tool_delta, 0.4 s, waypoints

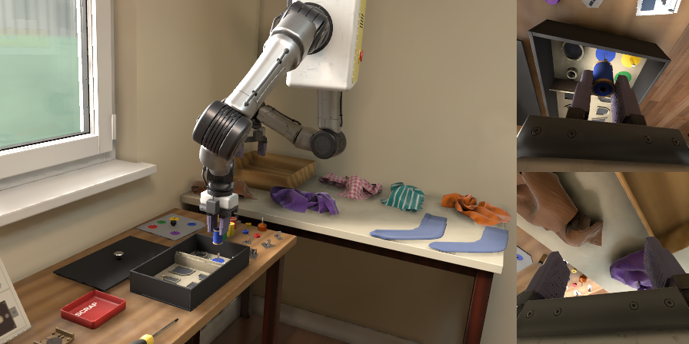R -4 440 1904, -1 100 0, 79 1 61, 94. L -81 533 1349, 0 100 0, 91 0 -42, 26. Base. Camera 638, 2 26 97, 100 -6 0

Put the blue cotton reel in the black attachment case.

R500500500 L498506517500500503474 B500500500
